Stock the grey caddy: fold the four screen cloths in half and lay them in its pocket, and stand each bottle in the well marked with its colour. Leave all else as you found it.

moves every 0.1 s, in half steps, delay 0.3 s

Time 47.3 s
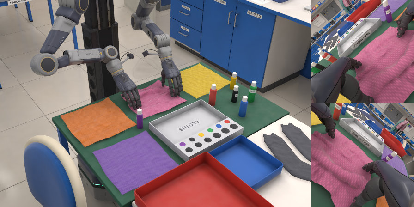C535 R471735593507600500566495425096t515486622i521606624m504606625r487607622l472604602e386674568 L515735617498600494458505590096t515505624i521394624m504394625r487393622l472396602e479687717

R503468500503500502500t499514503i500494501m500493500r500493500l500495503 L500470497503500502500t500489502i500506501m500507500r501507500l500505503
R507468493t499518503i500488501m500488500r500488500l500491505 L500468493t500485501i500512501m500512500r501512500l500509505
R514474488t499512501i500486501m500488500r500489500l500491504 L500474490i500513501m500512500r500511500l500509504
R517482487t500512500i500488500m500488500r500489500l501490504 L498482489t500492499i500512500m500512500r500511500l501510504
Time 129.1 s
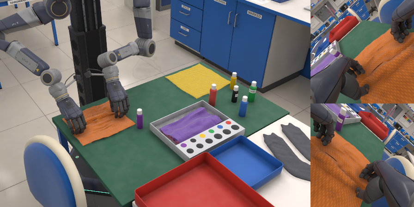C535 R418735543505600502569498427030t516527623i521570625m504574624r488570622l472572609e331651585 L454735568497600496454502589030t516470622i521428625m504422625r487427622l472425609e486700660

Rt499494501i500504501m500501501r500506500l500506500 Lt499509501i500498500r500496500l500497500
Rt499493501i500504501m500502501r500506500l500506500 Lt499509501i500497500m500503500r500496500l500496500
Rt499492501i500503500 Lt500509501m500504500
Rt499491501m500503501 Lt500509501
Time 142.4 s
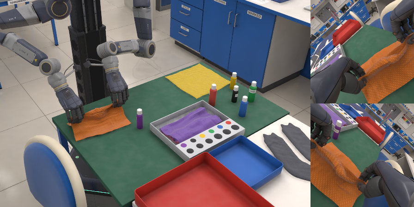C535 R419723542505600502569498427001t516541623i521556625m504559624r488554622l472556609e329642582 L455723568496600496454502589000t516456622i520441625m504440625r488444622l473442609e486699656

hold
R500480503498500499500 L500482503498500499500
R502460504497500498500 L505462503497500498500
R504446505495500497500 L510446507495500497500i500506498
R509438509495498497500 L515438510492498497500
R518442516495498497500 L523442516494498498500
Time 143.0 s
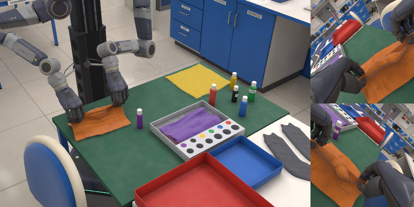C535 R419720542505600501568497427001t516541623i521556625m504559624r488554622l472556609e328639583 L455720568497600496454503589000t516456622i520441625m504441625r488444622l473443609e485699655

R529454521495500497500 L534452522497500498500
R545462527497500498500 L548462529498500496500
R557468531497498498500e521546471 L559470535497498498500
R563478535497500498500e531562461 L564480538497498498500
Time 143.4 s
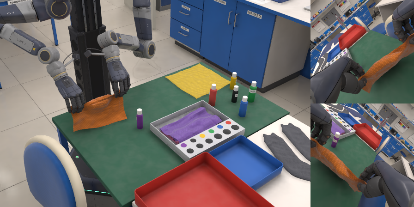C535 R422708544508600498569493428001t516541623i521556625m504559624r488554622l472556609e327636584 L459708570499600491454507588000t516456622i521441625m504441625r488444622l473443609e486699655

R562488537497500498500e544572460 L564490538497500498500
R560496536 L562496537
R560500536 L562498537498500499500
R562500537497500500500 L562500537
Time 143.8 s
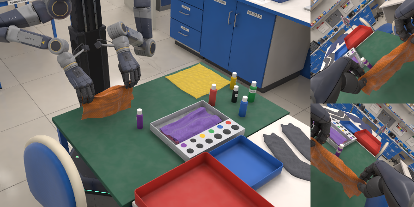C535 R435702550510599496569490428001t516541623i521556625m504559624r488554622l472556609e334649576 L472702577501599489453510588000t516456622i521441625m504441625r488444622l473443609e486700666

R564498538 L564500538500500497500
R566498538498500499500 L565498539498500496500
R565500537498500499500 L564498538
R563500535497500498500 L563500535
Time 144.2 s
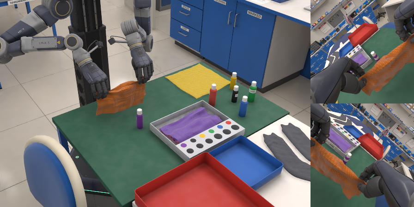C535 R450702559510599494569489429001t516541623i521556625m504559624r488554622l472556609e349666567 L487702586502599488454512588000t516456622i521441625m504441625r488444622l473443609e482700679

R563498535 L564500534498500499500
R563498533 L561500531
R561500529498500499500 L561500529498498499500
R565500522e583530508 L564500524498498499500
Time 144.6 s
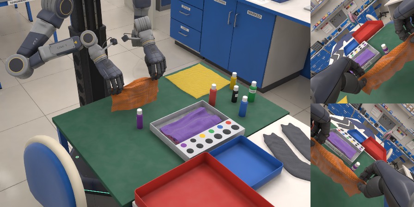C535 R463702565512599493569487429001t516541623i521556625m504559624r488554622l472556609e369680565 L500702593503599487454513588000t516456622i521441625m504441625r488444622l473443609e477698687

R570500516498500499500e584522503 L569500517498500499500
R574502506497500498500e579512500 L575502505498500499500
R572502495i500493498e567500492 L573502494498500499500
R563502481 L561504480498500499500
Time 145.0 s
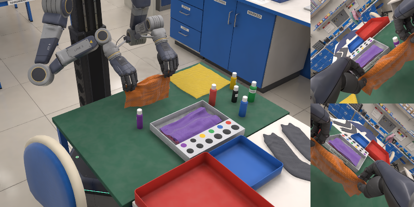C535 R477702571512599492569486429001t516541623i521556625m504559624r488554622l472556609e388687566 L514702598504599486453514587000t516456622i521441625m504441625r488444622l473443609e473697686

R550504467l500499500 L548506468498500499500
R539506459m500498500r500499500 L538506461
R531506461 L531506461
R523504467m500497499 L523506467
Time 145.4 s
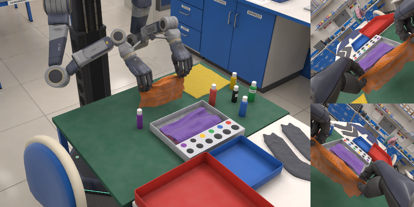C535 R492703568512599491569486429001t516541623i521556625m504559624r488554622l472556609e401686564 L529703595504599485454515587000t516456622i521441625m504441625r488444622l473443609e478700676

R515504476t501510497e502490487 L515504476
R508502489 L505502489
R501498496498500499500 L501500498
Ri499492497r500499500l500499500 L499498502
